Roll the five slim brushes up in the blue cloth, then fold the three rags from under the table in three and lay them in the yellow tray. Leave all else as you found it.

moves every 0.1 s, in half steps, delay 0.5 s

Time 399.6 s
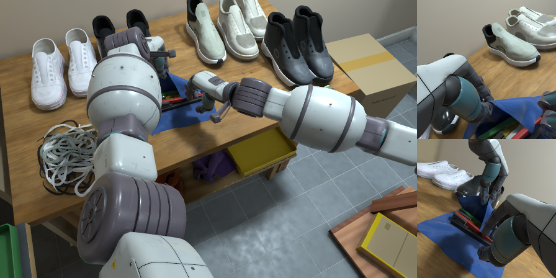C556 R492664398471593521453467582025t521535653i530581654m506581654e624622316 L466655423515598511504511401000t521454652i529438654m507439652e475591280

R477528494492510494500e457494496 L497498503498504499500
R487528500497506497500 L499498502498502499500
R495520504 L500502500498502499500
R500514500
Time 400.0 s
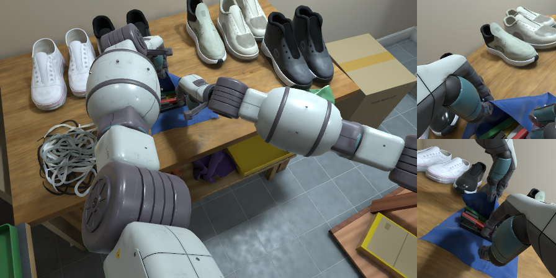C556 R485666395478596514463478590022t521537653i530579654m506580654e613622315 L466655423516598509501509400000t521454652i529438654m507439652e477589282

hold
hold
hold
L499500502
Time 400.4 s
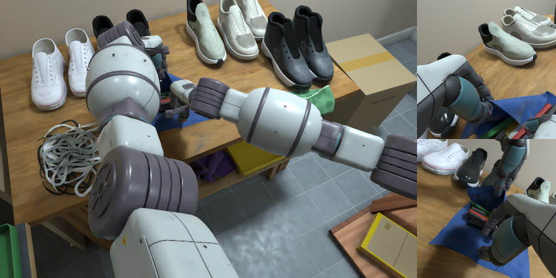C556 R480672393482598509470486594024t521536653i530580654m506580654e603622314 L465656423518598507498507400000t521454652i529438654m507439652e480584286

hold
hold
R501506504500500500500t501497500i500501500m500501500
R499506504498500499500t501493500i500505500m500505500
Rt500488500i500508500m500508500
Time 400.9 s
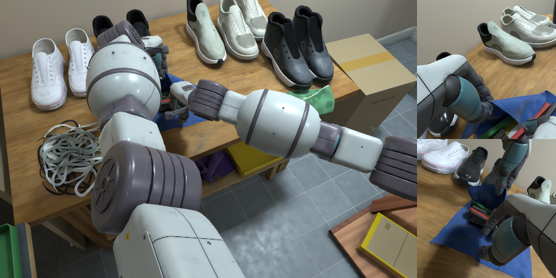C556 R480672393482598509470486594024t521536653i530580654m506580654e603622314 L465656423518598506498507400000t521454652i529438654m507439652e480584286

R501506502498500499500t500484500i500510500m500510500
R502506501498500499500t500480500i500511500m500512500
R502506501498500499500t500479500i500509500m500513500
R502506501498500501500t500482500m500511500
R501506502498500501500t500486500m500508500
